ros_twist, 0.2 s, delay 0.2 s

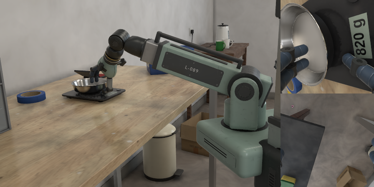R 408 -337 931, 8 -4 -100, 42 91 0, 126, tips 0 -75 146, 12 74 147, -12 74 147. L 446 568 932, 58 24 -78, -71 -30 -63, 50, tips 0 31 144, 12 -36 146, -12 -36 146. Camera -823 786 1238, 92 -28 -26, -30 -95 -5

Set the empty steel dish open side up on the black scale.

right_twist: {linear: {x: 0.000, y: 0.000, z: 0.000}, angular: {x: 0.00, y: 0.00, z: 0.00}}
right_gripper: {position: 0.126}
right_thumb: {thumb_x: 0.000, thumb_y: 0.000, thumb_z: 0.000}
right_index: {index_x: 0.000, index_y: 0.000, index_z: 0.000}
right_middle: {middle_x: 0.000, middle_y: 0.000, middle_z: 0.000}
left_twist: {linear: {x: -0.025, y: -0.013, z: 0.079}, angular: {x: 0.00, y: 0.02, z: 0.00}}
left_gripper: {position: 0.070}
left_thumb: {thumb_x: 0.000, thumb_y: 0.006, thumb_z: 0.000}
left_index: {index_x: 0.000, index_y: 0.000, index_z: 0.000}
left_middle: {middle_x: 0.000, middle_y: 0.000, middle_z: 0.000}
